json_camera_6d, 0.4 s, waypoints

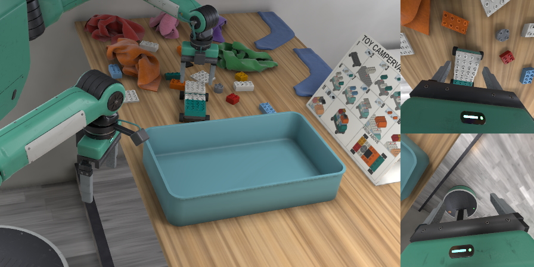R -208 93 1225, -10 81 57, -28 53 -80, 110. L -12 -171 1880, -11 81 57, 99 7 8, 79. Base. Camera 1025, 10 -81 -57
{"right": {"position": [-0.208, 0.093, 1.225], "rotation": [0.956, 0.240, -0.169, -0.275, 0.530, -0.802], "gripper": 0.110}, "left": {"position": [-0.012, -0.171, 1.880], "rotation": [-0.021, -0.575, 0.818, 0.994, 0.074, 0.077], "gripper": 0.079}, "base": [0.000, 0.000, 0.000]}

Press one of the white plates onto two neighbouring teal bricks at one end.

{"right": {"position": [-0.208, 0.093, 1.226], "rotation": [0.956, 0.239, -0.170, -0.275, 0.530, -0.802], "gripper": 0.110}, "left": {"position": [-0.012, -0.171, 1.879], "rotation": [-0.021, -0.575, 0.818, 0.994, 0.075, 0.079], "gripper": 0.039}, "base": [0.000, 0.000, 0.000]}
